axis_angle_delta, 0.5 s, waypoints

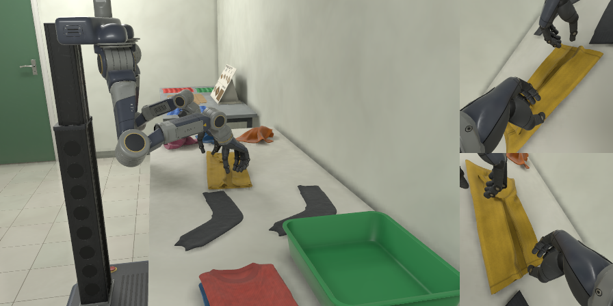R 457 -187 868, -6 -2 -100, 82 57 -6, 25, tips 15 27 124, 21 67 125, 4 67 125, -13 68 122, -28 70 109. L 395 10 881, -5 5 -100, -92 38 7, 26, tips 15 -26 124, 21 -67 125, 4 -67 125, -13 -68 122, -28 -69 109. Base. Camera 212 -1543 1377, 16 94 -31, 98 -18 -1

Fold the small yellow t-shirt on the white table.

right position: 3.1 -1.2 -1.2; rotation: 0.04 -0.04 1.00 33.1; gripper: 2.5; thumb: 0.1 -0.1 -0.1; index: 0.0 0.1 -0.1; middle: 0.0 0.0 0.0; ring: 0.0 0.0 0.0; little: 0.0 0.0 0.0
left position: -0.5 -9.3 -0.3; rotation: -0.06 -0.01 -1.00 32.1; gripper: 2.6; thumb: 0.0 0.0 0.0; index: 0.0 0.0 0.0; middle: 0.0 0.0 0.0; ring: 0.0 0.0 0.0; little: 0.0 0.0 0.0
base: 0.0 0.0 0.0
